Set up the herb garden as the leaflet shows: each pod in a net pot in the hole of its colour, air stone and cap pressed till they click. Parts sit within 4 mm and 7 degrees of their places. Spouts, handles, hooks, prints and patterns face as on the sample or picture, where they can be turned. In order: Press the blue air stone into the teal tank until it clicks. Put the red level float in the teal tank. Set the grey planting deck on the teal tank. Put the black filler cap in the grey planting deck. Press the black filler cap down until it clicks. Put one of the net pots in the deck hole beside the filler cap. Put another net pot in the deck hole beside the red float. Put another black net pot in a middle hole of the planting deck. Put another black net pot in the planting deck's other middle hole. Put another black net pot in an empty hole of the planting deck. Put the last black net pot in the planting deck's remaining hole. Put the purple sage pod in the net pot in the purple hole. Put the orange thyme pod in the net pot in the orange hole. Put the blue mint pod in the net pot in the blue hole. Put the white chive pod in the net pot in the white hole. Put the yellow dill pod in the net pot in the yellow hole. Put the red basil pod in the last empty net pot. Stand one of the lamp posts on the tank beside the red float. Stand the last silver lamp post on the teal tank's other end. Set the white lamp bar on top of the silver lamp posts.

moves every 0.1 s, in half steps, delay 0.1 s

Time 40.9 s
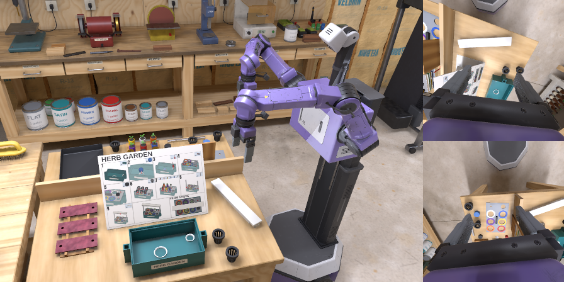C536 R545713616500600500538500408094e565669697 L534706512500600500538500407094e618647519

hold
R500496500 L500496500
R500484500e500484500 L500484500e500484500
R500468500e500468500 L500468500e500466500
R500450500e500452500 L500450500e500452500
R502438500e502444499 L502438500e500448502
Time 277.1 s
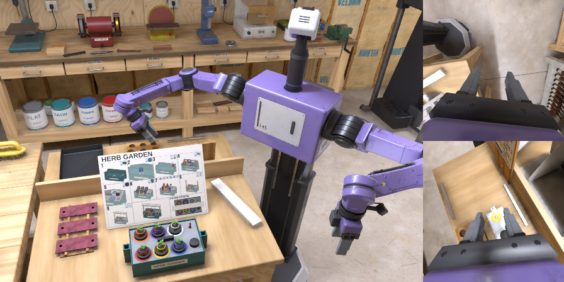C536 R441746589560580502504500400044e478690634 L602713417500600500492500400055e675665457

R522500554505442477500e475454483
R515520537505462484500e482470485
R506522519503480491500e487488487
hold
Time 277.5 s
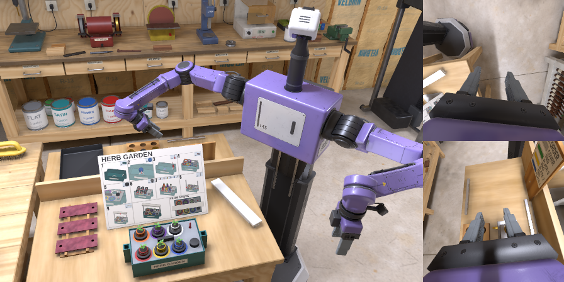C536 R445746598565571525536500407044e474682631 L602713417500600500492500400055e675665457

hold
hold
hold
B496500498
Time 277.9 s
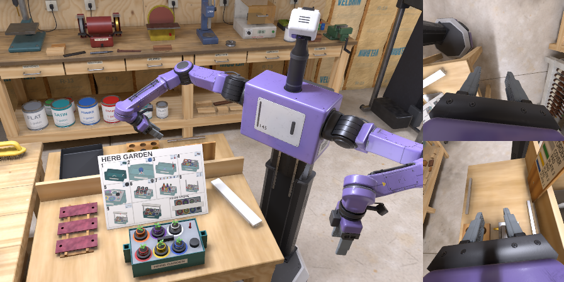C536 R445747598566571527538500407044e473682631 L602713417500600500492500400055e675665457

B485500492
B470500484
B456501477
B447501473
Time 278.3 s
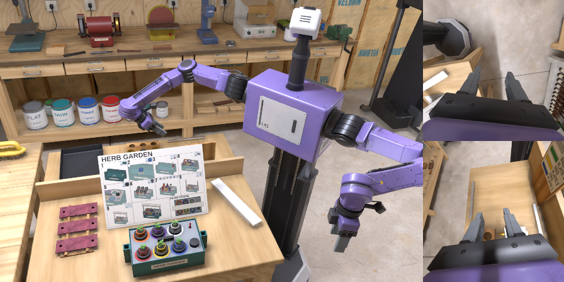C536 R450748608567570525535500406044e478682638 L602714422501600501489501401055e677665460

R506498511 L505494509 B443502472
B446501473
B455501478
B468501485
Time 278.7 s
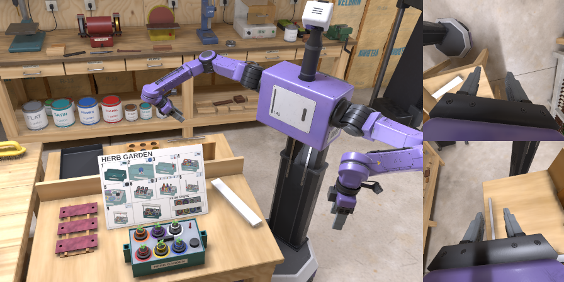C536 R468747636568571519528500404044e499682665 L606713440500600500482500402055e683665471

R496500491 L497506493 B484500491
hold
L495504494
hold
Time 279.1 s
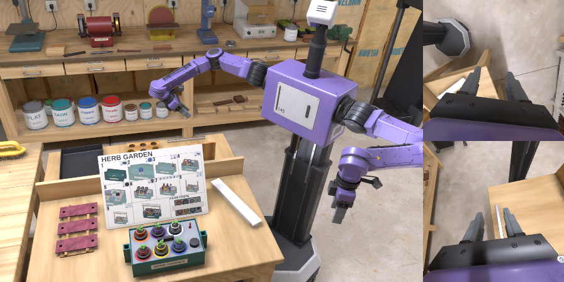C536 R476747646568571517525500403044e508682674 L607713446500600500479500402055e685665475

hold
hold
hold
hold
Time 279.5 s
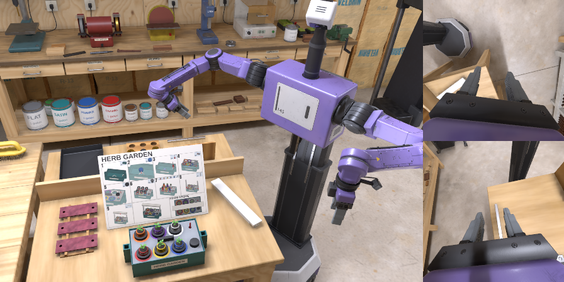C536 R475747646568571518525500403044e507682674 L607713446500600500479500402055e685665475

hold
E496500
E477500
E446500
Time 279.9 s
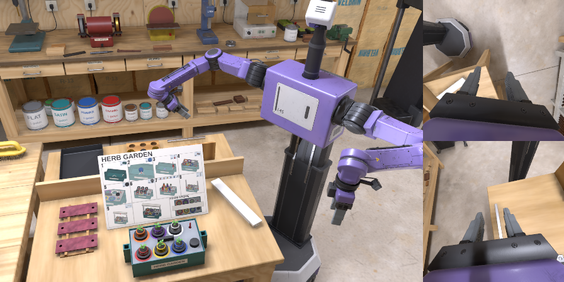C536 R475747645569571518525500403044e508682674 L607713445500600500479500402055e685665475

E413500
E389500
E382500
E394500
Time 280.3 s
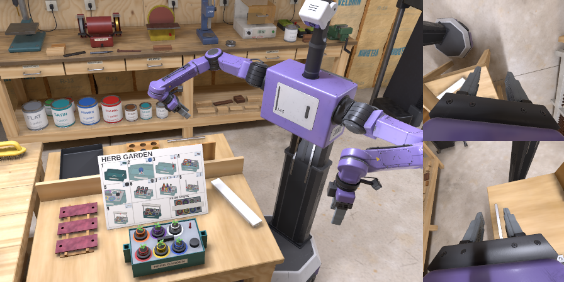C536 R475747645569571518525500403044e508682674 L607713446500600500479500402055e685665475

E423500
hold
hold
hold
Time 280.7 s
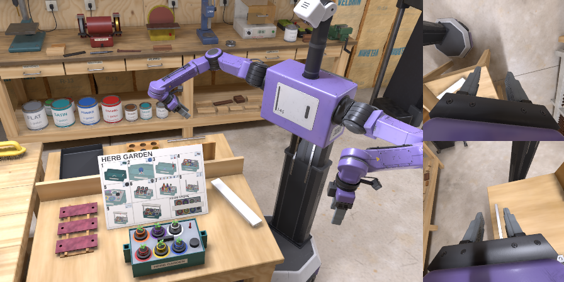C536 R475747645569571518525500403044e508682674 L607713446500600500479500402055e685665475

hold
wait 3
R500518500
R499538497
R497562497
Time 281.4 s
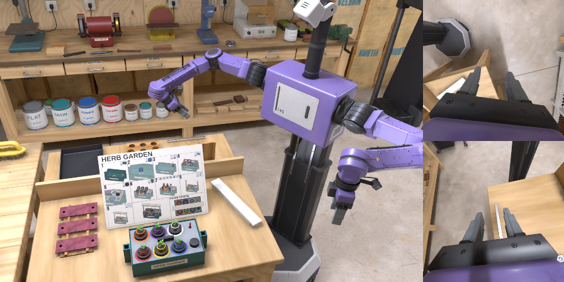C536 R475748645569571518525500403044e507682674 L607713446500600500479500402055e685665475

R497574497
R498570499
R497554501
R500530500
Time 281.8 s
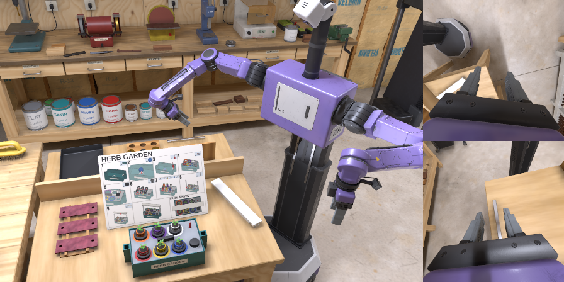C536 R475760645569570518525500403044e502680669 L607713446500600500479500402055e685665475

R500514500
hold
R500500500
hold
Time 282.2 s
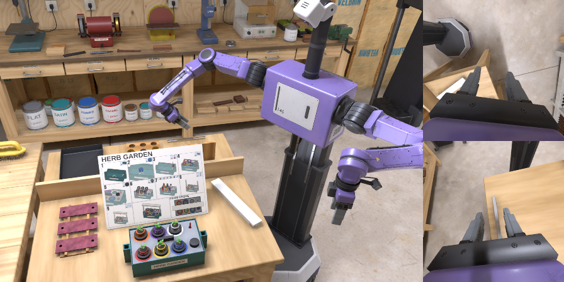C536 R475764645569570518525500403044e500679667 L607713446500600500479500402055e685665475

hold
hold
R503520499
R503542497
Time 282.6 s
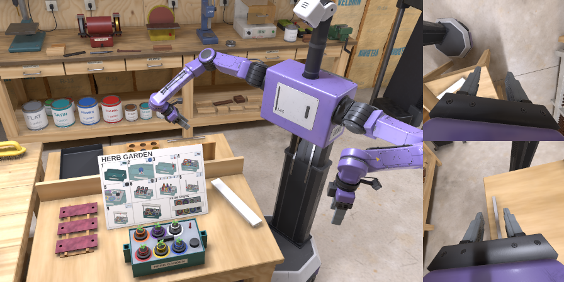C536 R475764645569571518525500403044e500679667 L607713446500600500479500402055e685665475

R503564499
R501574498
R500578500
R500574500
